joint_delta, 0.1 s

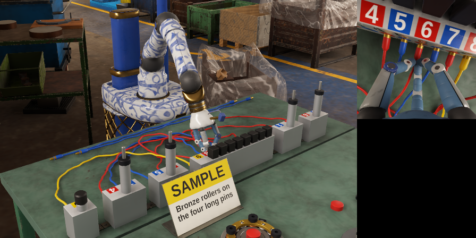R joints 20 45 -2 77 18 42 73, 666 -178 56, 35 7 -93, -24 -96 -17, 0, tips 0 -11 147, 7 4 148, -2 5 143. Torso joints 505. Base. Camera 1650 -1073 764, -72 56 -40, 61 79 -1

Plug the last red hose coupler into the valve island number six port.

R495517500470499504508563t500543461i454473434m538474447
